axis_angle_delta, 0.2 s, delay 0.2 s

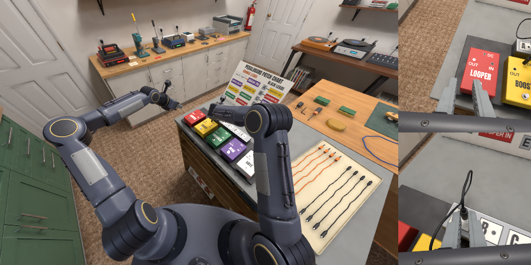R 701 -46 101, 69 -18 -70, -25 -97 0, 10. L 667 211 180, 60 -38 -71, -54 -84 0, 22. Base. Camera 51 11 688, 64 8 -77, 12 -99 0

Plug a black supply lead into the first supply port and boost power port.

right position: -0.1 -0.1 -1.1; gripper: 0.0
base: 0.0 0.0 0.0
